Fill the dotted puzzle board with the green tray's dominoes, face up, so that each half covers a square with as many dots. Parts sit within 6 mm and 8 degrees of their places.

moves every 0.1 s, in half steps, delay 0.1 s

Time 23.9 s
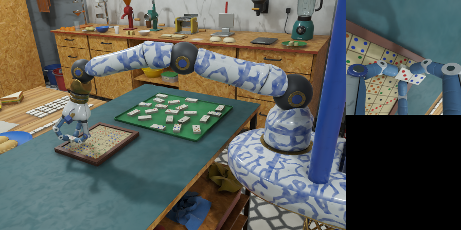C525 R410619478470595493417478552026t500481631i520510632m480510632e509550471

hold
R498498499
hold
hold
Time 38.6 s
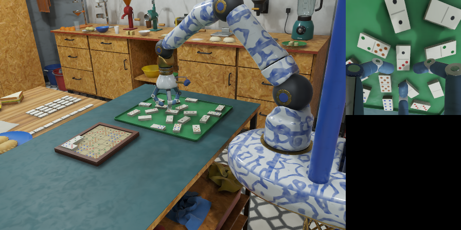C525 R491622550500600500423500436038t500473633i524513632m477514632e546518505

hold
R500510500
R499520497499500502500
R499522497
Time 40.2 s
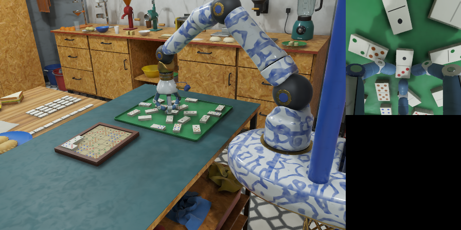C525 R491628550499600500423500436026t500477632i519513632m484509630e545520507

R500494500
R500488500
R495472496502502501500
R486458491502508501500
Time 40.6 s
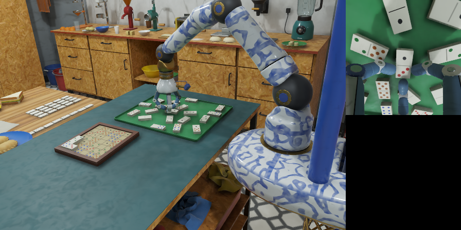C525 R491625549499600501423500436026t500477632i519513632m484509630e545519506

R465462477501524503500
R442472465501538504500
R419480451500552506500
R403484440500564508500
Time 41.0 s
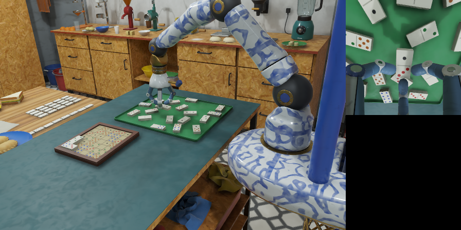C525 R482618544497600502411498454026t500477632i519513632m485509630e543518502

R396490436501568511500
R395494435501570511500i498494498
R395494435498570512500
R395494435496570513500
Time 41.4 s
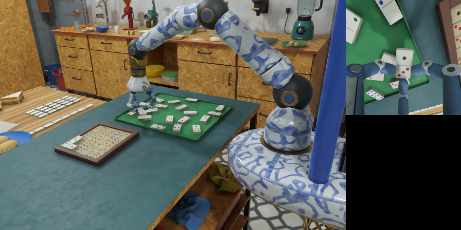C525 R460616530491600504400491502026t500477632i519512632m485509630e533522493

R395494435496570513500
R395494435496570513500
R395498435493570515500
R400502439493566515500
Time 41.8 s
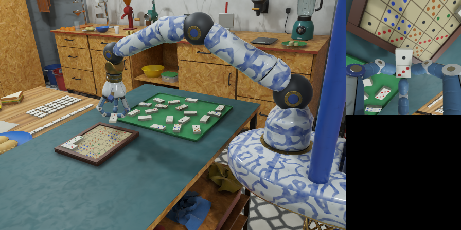C525 R437615516485599507416484551027t500477632i520512633m485509630e521531484

R414508448494556513500
R431512459494544511500
R457516476495528509500
R480518490498514506500
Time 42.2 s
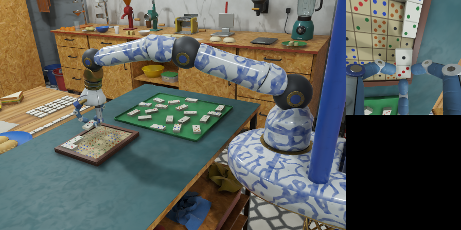C525 R420617505481598508442482580027t500477632i520512633m485509630e511547478

R492510498
R498504499500502500500
hold
hold
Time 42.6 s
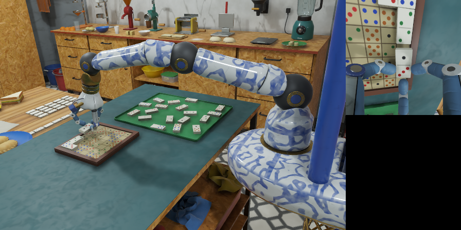C525 R418619504480598509446481582027t500477632i520512633m485509630e509551477

R499506502498504506500
R499516502495508509500
R499518502496506507500
R499518502
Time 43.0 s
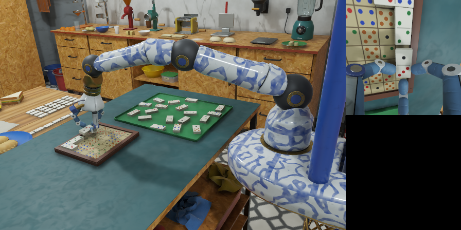C525 R418621504476597507450481584027t500477632i520512633m485509630e510549477

R498516499
R497510497t500503499i497496498
Rt500501500i499499499
Rt500499500i501500500
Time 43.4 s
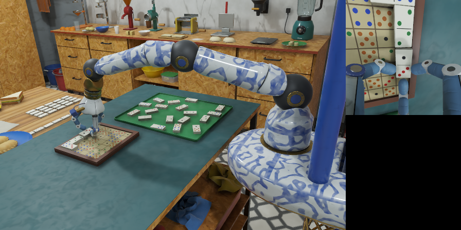C525 R417624504476597507450481585027t500477633i520512633m485509630e510550477

Rt500498500i501501500m499501500
Rt500497500i502501500m498501500
Rt500496500i503502500m494503501
Rt500498500m494504502
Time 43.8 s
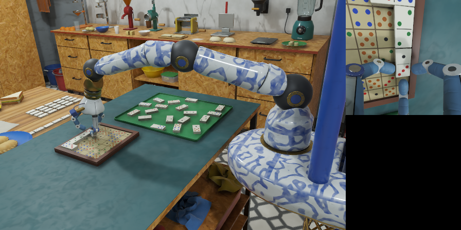C525 R417624504476597507450481585030t500475633i521513633m483510630e510550477

Rm495503502
Ri501500500m497502501
hold
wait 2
R500494500
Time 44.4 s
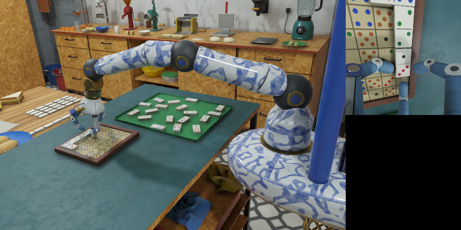C525 R418624504476597507450481585037t500473633i523514633m477513632e510550477

R502484501500502500500
R508470500498506499500
R521460500496512499500
R547468504490530497500
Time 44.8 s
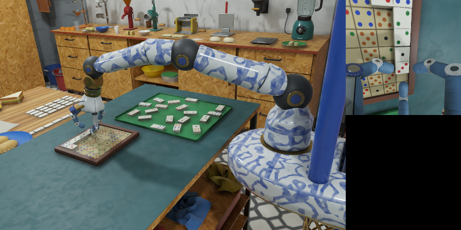C525 R418621504476597507452482586037t500473633i523514633m477513632e510548477

R577480508483550493500
R610492511478570489500e544418480
R632500512477584486500
R641504511478592485500
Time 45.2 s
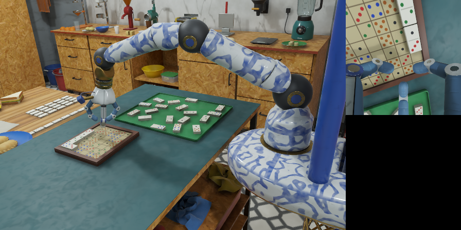C525 R434616506482598504483493598037t500473633i523514633m477513632e518533474

R643504513480594483500
R643506513483594480500
R638506514484590478500
R618512512488578479500
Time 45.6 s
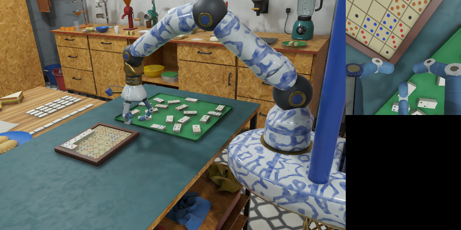C525 R464618509493600498549506587037t500473633i523514633m477513632e529518471

R594516509493562483500
R558518503496540486500
R529518503499520491500
R510514503
